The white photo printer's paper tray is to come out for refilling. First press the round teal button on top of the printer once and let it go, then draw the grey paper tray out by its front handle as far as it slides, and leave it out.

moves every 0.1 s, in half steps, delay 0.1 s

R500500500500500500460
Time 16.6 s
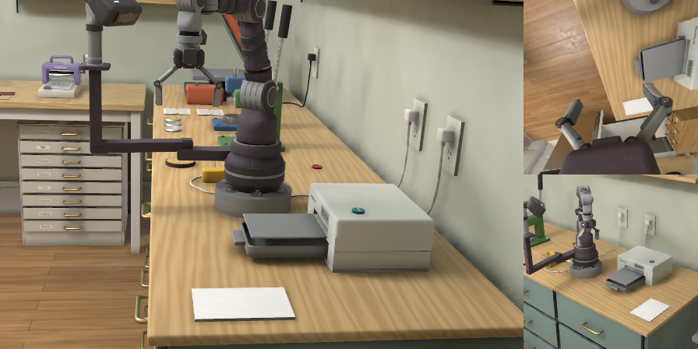C516 R469560559500600500599500514092e494517600

R515504496500492500460
R539510490500482500460
R572518481500468500500
R601526473500458500460
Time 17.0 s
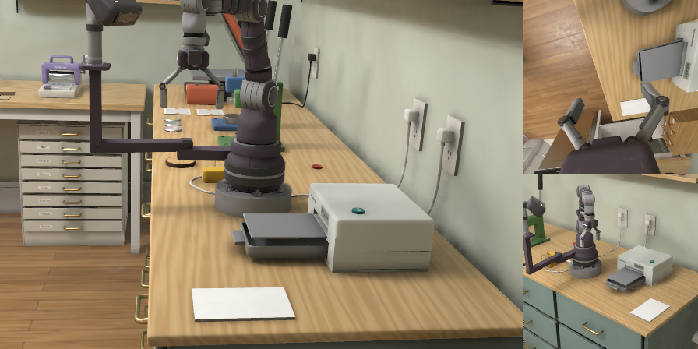C516 R472561558500600500598500519085e494517600

R622532468500452500460
R634534467500450500460
R638536466499450498460
R638538466499450498460
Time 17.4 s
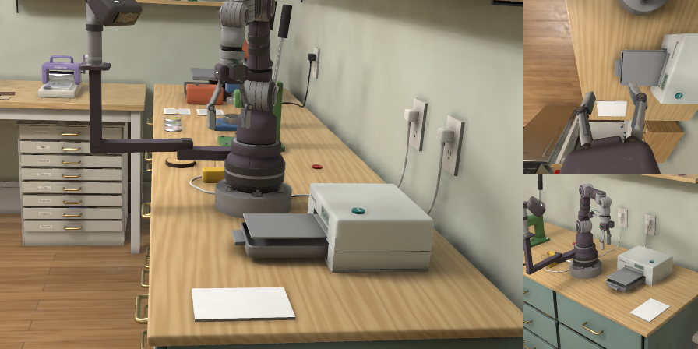C516 R493567553499600500588501547045e500516600

R638540466499450498460
R637542464499450498464
R637544464499450498500
R637548464499450498500
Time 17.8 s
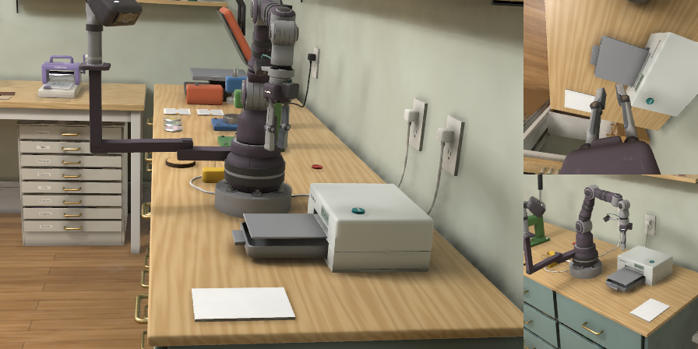C516 R513573548499600500575500567014e503518596

R635552464499450498500
R633558465499450498500
R622562468499450498500
R605562474499450498500
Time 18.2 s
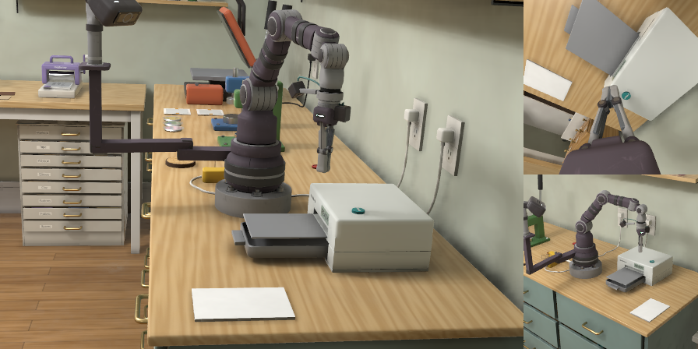C516 R534581543500600500554500584000e512524586

R579560479499452498500
R554554486500460500500
R530542490500470500500
hold
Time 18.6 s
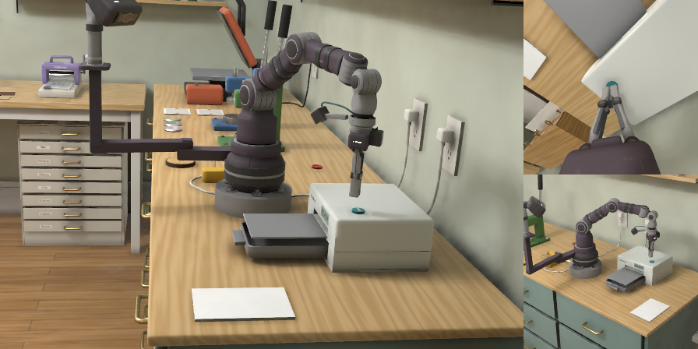C516 R547590540499600500531500595000e521534580

hold
hold
R500502500
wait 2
R502508499
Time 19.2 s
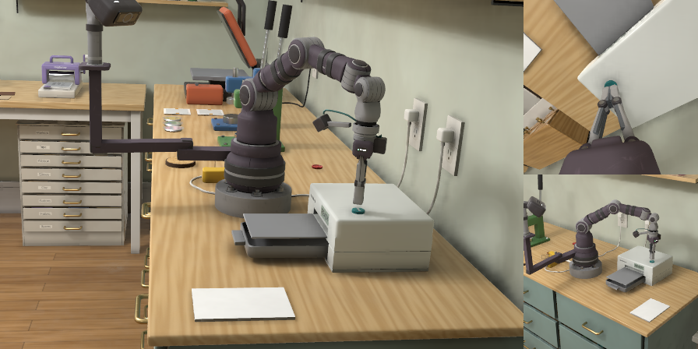C516 R548593539500600500526500597000e523536579

R502516499
R502520499
R502520499
R500516500
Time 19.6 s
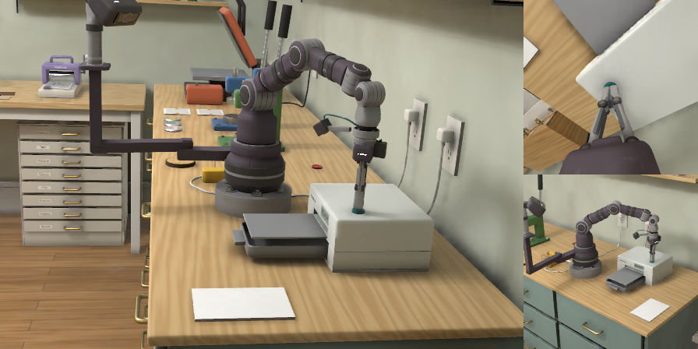C516 R548595539500600500526500597000e523536578

R500514500
R500510500
R500506500
R500494500
R500482500
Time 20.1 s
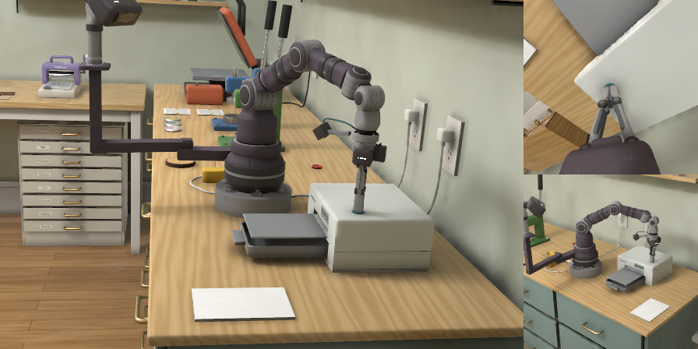C516 R548596539500600500526500597000e523537578

R500468500
R500464500
R500470500
hold
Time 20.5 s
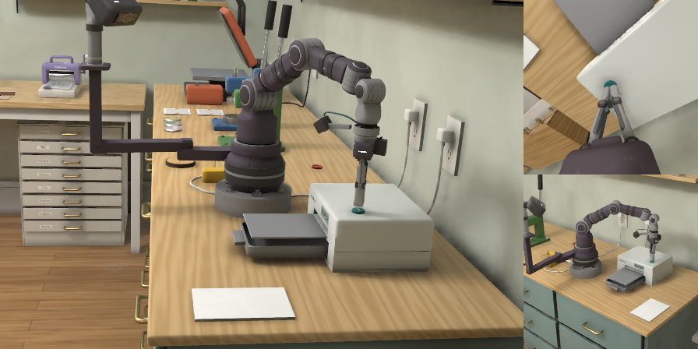C516 R548592539500600500526500597000e523536579

hold
hold
hold
R476502504500494500540
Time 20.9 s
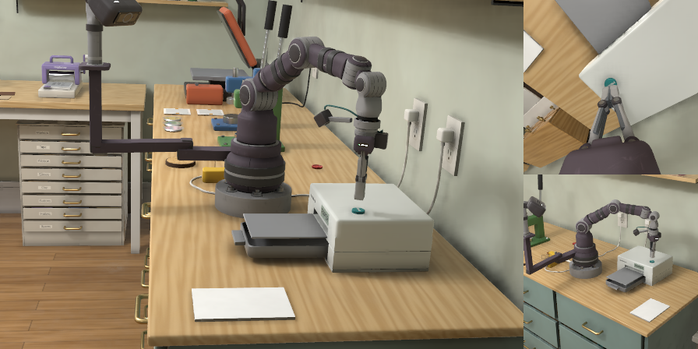C516 R548590539500600500526500597000e523536579

R451502509501488502540
R413506517501482502540
R388508521499480504540
R372514525499478504540
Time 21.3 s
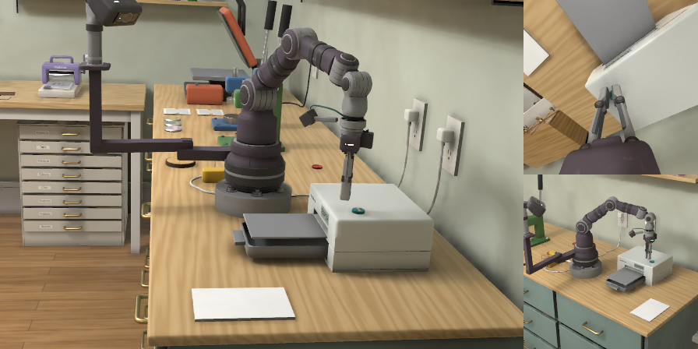C516 R537591541499600500518500598014e517529582

R366518527500478506540
R365524527502478506540
R365530527502478506540
R368540526502476506540
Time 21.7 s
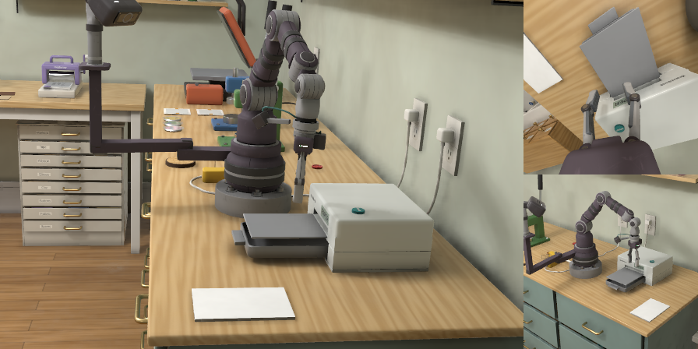C516 R518594544497600499508501600045e511524585

R376552524502476506540
R396562521500476506534
R417568516500478506500
R447566510500480506500
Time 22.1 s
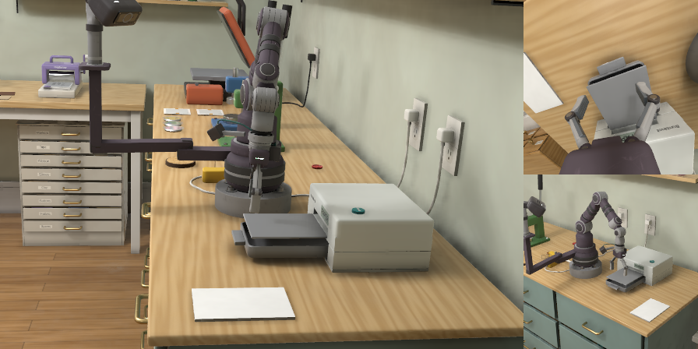C516 R499602548494600499494501600081e506523585

R470556506500484506500
R486536504501488504500
R494518502
hold
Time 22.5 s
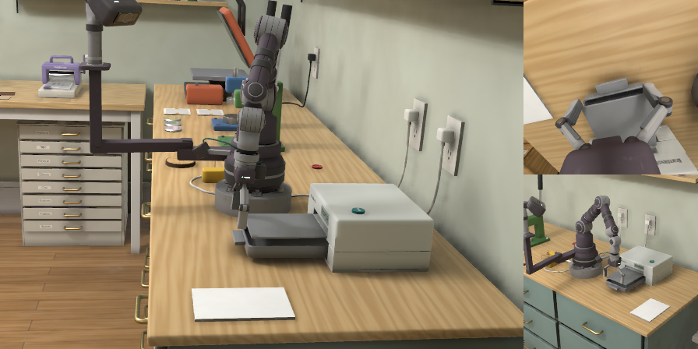C516 R494611549492600499486500599092e505527580

hold
hold
R502514499
R502528499
R500540500
